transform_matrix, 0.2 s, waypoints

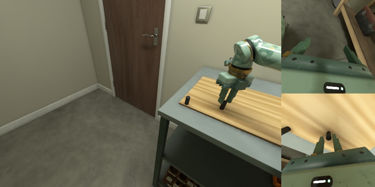R 553 -477 909, 0 0 -100, -13 -99 0, 28. L -113 357 383, -86 -8 -51, -27 91 31, 110. Base. Head -14 34. Camera 222 -22 1238, 80 -20 -56, -25 -97 0
right matrix: 0.992 -0.130 -0.001 0.553 -0.130 -0.992 -0.003 -0.477 0.000 0.003 -1.000 0.909; gripper: 0.028
left matrix: -0.440 -0.268 -0.857 -0.113 -0.402 0.912 -0.080 0.357 0.803 0.309 -0.509 0.383; gripper: 0.110
base: 0.000 0.000 0.000
head: -0.248 0.599

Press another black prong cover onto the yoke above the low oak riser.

right matrix: 0.992 -0.122 -0.001 0.552 -0.122 -0.992 -0.002 -0.478 0.000 0.002 -1.000 0.893
left matrix: -0.443 -0.269 -0.856 -0.113 -0.402 0.912 -0.079 0.357 0.801 0.309 -0.512 0.384
base: 0.000 0.000 0.001
